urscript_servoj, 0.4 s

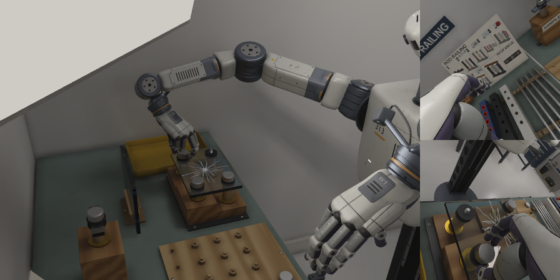R joints 106 45 -118 56 139 -104 -123, 554 -367 924, 0 -1 -100, -66 75 -1, 42, tips 16 18 124, 24 76 125, 6 75 125, -10 42 59, -21 40 53. L joints 106 68 -62 116 87 -101 46, 460 306 1137, 0 0 -100, -100 0 0, 96, tips 15 12 123, 21 -106 124, 4 -106 125, -13 -107 122, -28 -104 102. Torso joints 595. Base. Camera 798 692 1596, -26 -83 -50, -96 30 0
servoj([1.8481, 0.7873, -2.0674, 0.9769, 2.4291, -1.8077, -2.1474]) # right
rq_move(144) # right
set_thumb([0.016, 0.018, 0.124]) # right
set_index([0.024, 0.076, 0.125]) # right
set_middle([0.006, 0.075, 0.125]) # right
set_ring([-0.010, 0.042, 0.059]) # right
set_little([-0.021, 0.040, 0.053]) # right
servoj([1.8501, 1.1862, -1.0807, 2.0296, 1.5152, -1.7624, 0.8055]) # left
rq_move(0) # left
set_thumb([0.015, 0.012, 0.123]) # left
set_index([0.021, -0.106, 0.124]) # left
set_middle([0.004, -0.106, 0.125]) # left
set_ring([-0.013, -0.107, 0.122]) # left
set_little([-0.028, -0.104, 0.102]) # left
set_torso([0.595])
set_base([0.000, 0.000, 0.0000])

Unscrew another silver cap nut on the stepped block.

servoj([1.9545, 1.1171, -2.0529, 1.3880, 2.3644, -1.2146, -1.2433]) # right
rq_move(142) # right
set_thumb([0.015, 0.017, 0.124]) # right
set_ring([-0.010, 0.040, 0.065]) # right
set_little([-0.021, 0.039, 0.059]) # right
